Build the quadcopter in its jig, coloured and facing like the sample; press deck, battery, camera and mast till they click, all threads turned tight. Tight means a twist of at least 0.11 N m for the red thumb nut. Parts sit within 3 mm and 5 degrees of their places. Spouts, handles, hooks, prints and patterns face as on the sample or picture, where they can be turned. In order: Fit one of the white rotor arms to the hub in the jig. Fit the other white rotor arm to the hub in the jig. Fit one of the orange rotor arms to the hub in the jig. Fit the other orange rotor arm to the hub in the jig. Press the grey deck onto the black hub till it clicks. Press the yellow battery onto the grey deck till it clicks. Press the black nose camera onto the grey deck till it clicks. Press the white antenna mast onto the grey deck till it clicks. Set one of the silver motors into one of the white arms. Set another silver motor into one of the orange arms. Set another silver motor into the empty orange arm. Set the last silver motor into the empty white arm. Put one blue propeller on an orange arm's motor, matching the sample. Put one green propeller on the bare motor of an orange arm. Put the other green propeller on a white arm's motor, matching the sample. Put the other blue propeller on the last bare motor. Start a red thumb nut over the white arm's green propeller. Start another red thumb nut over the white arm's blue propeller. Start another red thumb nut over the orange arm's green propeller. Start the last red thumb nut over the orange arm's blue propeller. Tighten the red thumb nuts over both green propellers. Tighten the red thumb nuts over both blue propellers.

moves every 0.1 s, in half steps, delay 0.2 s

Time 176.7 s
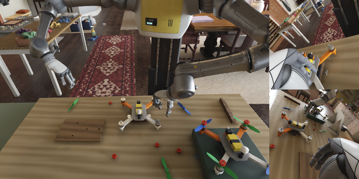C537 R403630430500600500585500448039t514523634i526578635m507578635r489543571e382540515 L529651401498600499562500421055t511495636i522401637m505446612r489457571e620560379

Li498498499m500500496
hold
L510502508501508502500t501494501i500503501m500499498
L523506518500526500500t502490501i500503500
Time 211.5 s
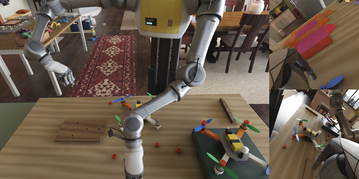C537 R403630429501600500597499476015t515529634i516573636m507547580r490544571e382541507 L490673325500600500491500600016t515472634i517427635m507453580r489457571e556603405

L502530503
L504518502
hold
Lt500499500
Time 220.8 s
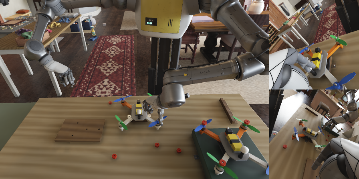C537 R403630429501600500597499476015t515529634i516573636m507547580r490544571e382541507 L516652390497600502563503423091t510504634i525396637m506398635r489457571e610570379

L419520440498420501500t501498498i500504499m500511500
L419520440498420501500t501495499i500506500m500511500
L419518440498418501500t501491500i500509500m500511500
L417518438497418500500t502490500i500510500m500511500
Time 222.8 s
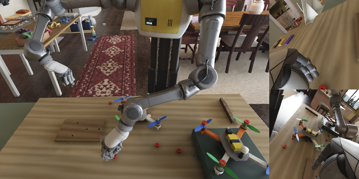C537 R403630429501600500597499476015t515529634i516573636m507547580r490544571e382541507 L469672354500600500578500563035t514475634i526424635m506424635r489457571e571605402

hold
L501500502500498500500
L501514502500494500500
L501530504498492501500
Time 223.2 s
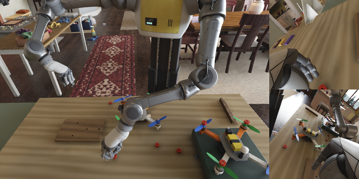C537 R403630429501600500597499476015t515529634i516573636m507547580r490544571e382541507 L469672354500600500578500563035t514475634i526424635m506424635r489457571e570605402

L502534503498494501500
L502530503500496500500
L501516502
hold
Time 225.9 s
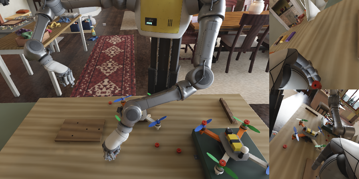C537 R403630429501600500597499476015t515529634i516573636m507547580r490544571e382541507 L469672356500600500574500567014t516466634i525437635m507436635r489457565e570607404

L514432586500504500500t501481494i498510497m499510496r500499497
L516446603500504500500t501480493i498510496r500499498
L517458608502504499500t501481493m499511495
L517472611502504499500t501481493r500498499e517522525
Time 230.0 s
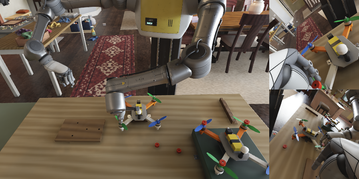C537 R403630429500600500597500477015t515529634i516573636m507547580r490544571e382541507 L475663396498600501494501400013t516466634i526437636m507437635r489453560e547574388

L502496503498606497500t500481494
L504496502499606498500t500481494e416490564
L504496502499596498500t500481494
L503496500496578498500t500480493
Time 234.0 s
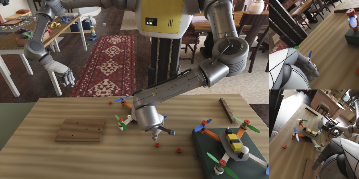C537 R404630429500600500597500476015t515529634i516573636m507547580r490544571e382541508 L521666369500600500470500405035t514475634i526424635m507423635r489456571e575571377

L502508503498502501500
hold
hold
hold
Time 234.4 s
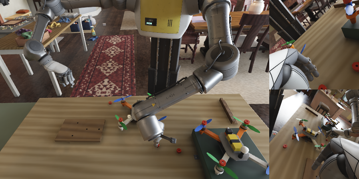C537 R403630429501600500597499476015t515529634i516573636m507547580r490544571e382541508 L521672369500600500470500405035t514475634i526424635m507423635r489456571e574574379

hold
L500500500
hold
L501498502
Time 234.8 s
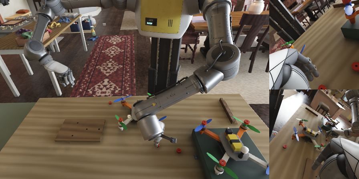C537 R403630429501600500597499477015t515529634i516573636m507547580r490544571e382541508 L521672369500600500470500405035t514475634i526424635m507423635r489456571e574574379

hold
hold
hold
L504514502
L505530504
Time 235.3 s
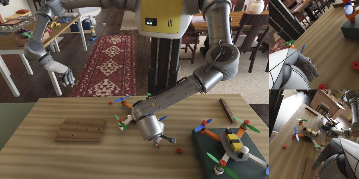C537 R403630429501600500597499476015t515529634i516573636m507547580r490544571e382541508 L521672369500600500470500405035t514475634i526424635m507423635r489456571e573574379

L503536505
L502530503
L502518503
hold
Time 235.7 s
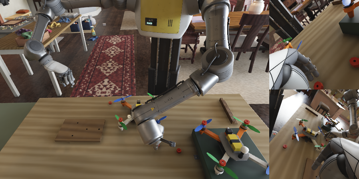C537 R403630429501600500597499476015t515529634i516573636m507547580r490544571e382541508 L521679369500600500470500405035t514475634i526424635m507423635r489456571e570579382

hold
L503498500
hold
Li500502500m500502500
Lt501496500i500505500m500505500
Li500505500
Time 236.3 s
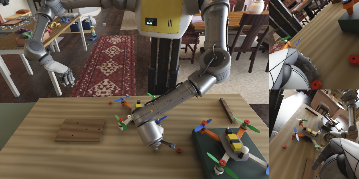C537 R403630429501600500597499476015t515529634i516573636m507547580r490544571e382541508 L521680369500600500470500405035t514475634i526424635m507424635r489456571e570579382

Li500505500m500505500
Lt500497501i500505500m500505500
Li500505500m500505500
Lt501496500i500506500m500505500
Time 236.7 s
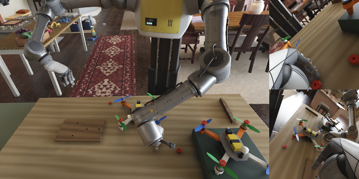C537 R403630429501600500597499476015t515529634i516573636m507547580r490544571e382541508 L521680369500600500470500405025t515471634i526430636m507429635r489456571e570579382

Lt501494500i500506500m500505500
Lt501494500i500506500m500505500
Lt500499500i499502500m500501500
Lt501491497i499504498m500503498r500500499
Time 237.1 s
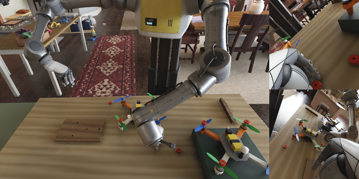C537 R403630429501600500597499476015t515529634i516573636m507547580r490544571e382541508 L521680369500600500470500405016t515468635i526436636m507435636r489456571e570579382

Lt502483494i498508496m499507496r500500497
L504494502t502477492i498511496m499510495
L504472502t502479493r500500497
L502442503t502479493i498512496r500500497
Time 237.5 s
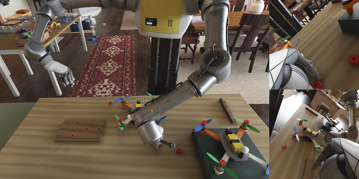C537 R403630429501600500597499476015t515529634i516573636m507547580r490544571e382541508 L521680369500600500470500405013t516466634i526437635m506436635r489456570e570579382

L503410505501498502500t502480493r500500497e534444469
L506392515501490502500t501480493r500500497e546430465
L510404549502464499500t501480493r500499497
L513430584502438499500t501480493r500499497
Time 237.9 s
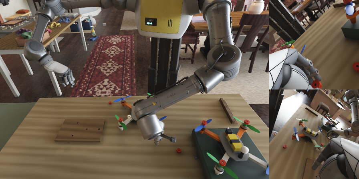C537 R403630429501600500597499476015t515529634i516573636m507547580r490544571e382541508 L521666370500600499471499404012t516465634i527437636m506436635r489456566e579567375

L515462605503422498500t501480493r500499497e606482499
L516488606504422499500t501480493e596496508
L513518581506442501500t501480493r500499498e564518514
L507536549504466502500t501480493e532528514
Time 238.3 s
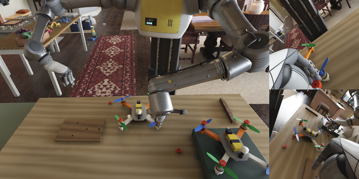C537 R403630429501600500597499476015t515529634i516573636m507547580r490544571e382541508 L523653388502600499517499401012t516465634i527437636m506436635r489455562e601562374

L502528520503484500500t501480493r500499499
Lt501480493r500499499
Lt501480493
L504500502t501480493
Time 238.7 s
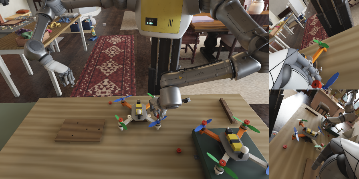C537 R403630429501600500597499476015t515529634i516573636m507547580r490544571e382542507 L524659396502600501538500408012t516465634i527437636m506436635r489454560e605565376

Lt501480493
Lt501480493
Lt501480493
L504500502t501480493m500509496
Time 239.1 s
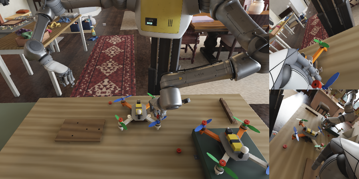C537 R403630429501600500597499477015t515529634i516573636m507547580r490544571e382541507 L524659397501600501538501408012t516465634i527437636m506436635r489454560e605565376

Lt501480493
Lt501480493
Lt500480493i497512495
Lt500480493
L500502500t500480493
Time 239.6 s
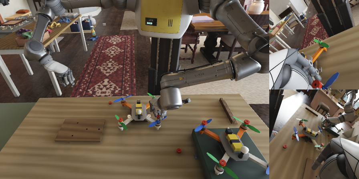C537 R403630429501600500597499476015t515529634i516573636m507547580r490544571e382541507 L524659397501600502538501408012t516465634i527437635m506436635r489454560e606565376

L499510498501500502500t500480493
L499516498t500480493
L501516502t500480493
L503510500t500480493
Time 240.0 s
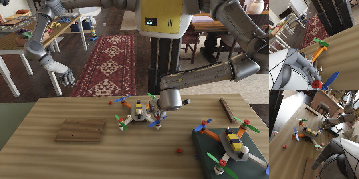C537 R403630429501600500597499476015t515529634i516573636m507547580r490544571e382541507 L524661396501600502538502408012t516465634i527438635m506436635r489454560e605567377

L504508502t500479493m500508497
Lt500479493
Lt500479493i497510497
Lt500479493
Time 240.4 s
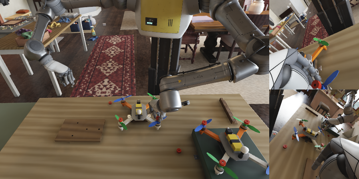C537 R403630430501600500597499476015t515529634i516573636m507547580r490544571e382542507 L524661396501600502538502408012t516466634i526438635m507437634r489454560e605568377

L504502502t500479493
L504490502t500479493
L503486500t500479493i498511496
L503490500t500479493
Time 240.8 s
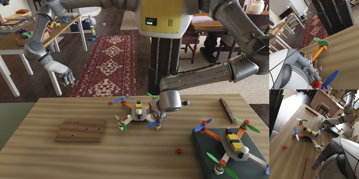C537 R403630429501600500597499477015t515529634i516573636m507547580r490544571e382542507 L524661397501600502538502408013t516466634i526437636m507436635r489454560e605567377

Lt500479493
Lt500479493
Lt500479493
L503502500503500500500t500480493
L503506500t500480493i497512495
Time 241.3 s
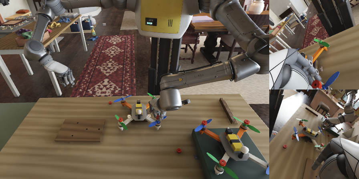C537 R403630429501600500597499476015t515529634i516573636m507547580r490544571e382541507 L524660396501600502538502408013t516466634i526437636m507436635r489454560e605567377

L502510503t500480493
L502512503t500479493
L503508500t500479493
L503502500t500479493
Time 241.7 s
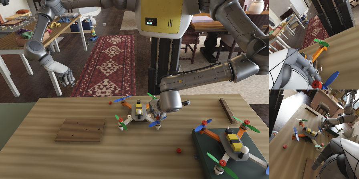C537 R403630429501600500597499476015t515529634i516573636m507547580r490544571e382541507 L524661397501600503538503408013t516466634i526438635m507436635r489454560e605568377

Lt500479493
Lt500479493
Lt500479493
L501498502500510500500t500479493
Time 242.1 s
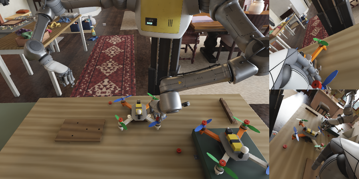C537 R403630429501600500597499476015t515529634i516573636m507547580r490544571e382541507 L524662397501600503538503408013t516466634i526438635m507436635r489454560e605569377

L501498502500528500500t499479493
L501500502500550500500t499479493e443500491
L501500502500572500500t499479493
L501498502500588500500t499479493
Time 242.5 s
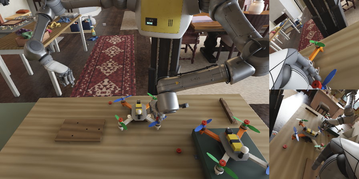C537 R403630429500600500597499476015t515529634i516573636m507547580r490544571e382542507 L524662397501600503519503402013t516466634i526438635m507436635r489454560e599569376

L502498503500600500500t499479493e400494497
L504498502499604498500t499479493
L504498502499604498500t499479493
L503498500499604498500t499479493e417488507
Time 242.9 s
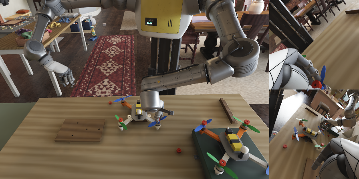C537 R403630429501600500597499477015t515529634i516573636m507547580r490544571e382541507 L524662397502600502450503413013t516466634i526438635m507436635r489454560e580568375

L501498502497604500500t499479493
L501498502497606500500t499479493
L504498502497606500500t499479493e446480506
L504498502497606500500t499479493
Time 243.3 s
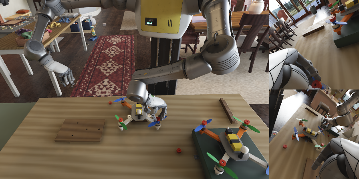C537 R403630429501600500597499477015t515529634i516573636m507547580r490544571e382541507 L524662396503600500404503473013t516466634i526438635m507436635r489454560e566565377

L504498502497604500500t499480493
L504498502500604500500t499480493
L504498502500602500500t499479493i497511496
L504498502498592501500t499479493
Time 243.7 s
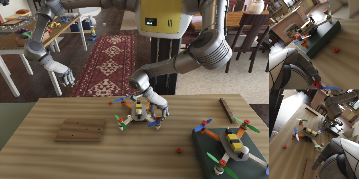C537 R403630429501600500597499477015t515529634i516573636m507547580r490544571e382541507 L524662396502600497413503549013t516466634i526438635m507436635r489454560e559559377

L502498503498576501500t499479493
L504498502500550500500t499480493e478468501
Lt499480493
L503498500501504502500t499480493
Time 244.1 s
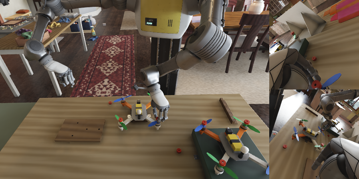C537 R403630429501600500597499477015t515529634i516573636m507547580r490544571e382541507 L524662396500600497452503588013t516466634i525437635m507436635r489454560e555553377

Lt499480493
Lt498480493
Lt499490497i499506498m500504498
Lt500499500i500501500m500501500
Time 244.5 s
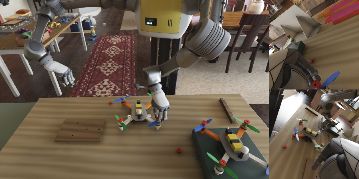C537 R403630429501600500597499476015t515529634i516573636m507547580r490544571e382541507 L524662396499600497453502588013t516466634i525437635m507436635r489454560e555552377

Lt500501500i500499500m500499500
hold
Li500499500m500499500
Lt500501500i500499500m500499500
Lt499504500i499495500m500494500r500500501
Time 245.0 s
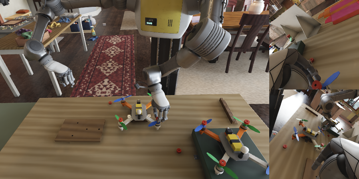C537 R403630429501600500597499476015t515529634i516573636m507547580r490544571e382541507 L524662396499600497453502588017t515468634i526435636m507435635r489454560e555552377

Lt499508499i500488499m500489499r500502505
L503486500t499507500i499487499m500487499r500503507
L503462500t499503500i500493500m500494500r500503507
L509452489500482500500i500499500r500501506
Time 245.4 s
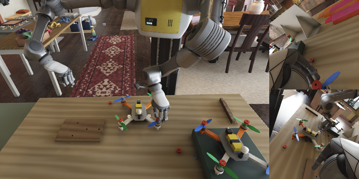C537 R403630429501600500597499476015t515529634i516573636m507547580r490544571e382541507 L524662396499600497453502588030t515473634i525427635m507427635r489455563e555551376

L523460469500452500500r500500504
L531480454502430499500m500501500
L535498449502422499500r500500501
L535510449503420500500r500500501
